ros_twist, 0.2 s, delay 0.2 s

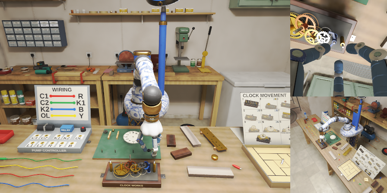R 672 75 143, 0 0 -100, 21 98 0, 33, tips 0 -25 147, 21 12 146, -21 12 147. Base. Camera 1315 72 651, -93 -3 -38, -3 100 0

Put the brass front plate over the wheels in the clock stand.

twist: {linear: {x: -0.142, y: 0.172, z: 0.022}, angular: {x: 0.02, y: 0.01, z: -1.08}}
gripper: {position: 0.088}
thumb: {thumb_x: 0.000, thumb_y: -0.055, thumb_z: 0.002}
index: {index_x: 0.053, index_y: 0.028, index_z: 0.001}
middle: {middle_x: -0.051, middle_y: 0.031, middle_z: 0.002}
cmd_vel: {linear: {x: 0.000, y: 0.000}, angular: {z: 0.00}}
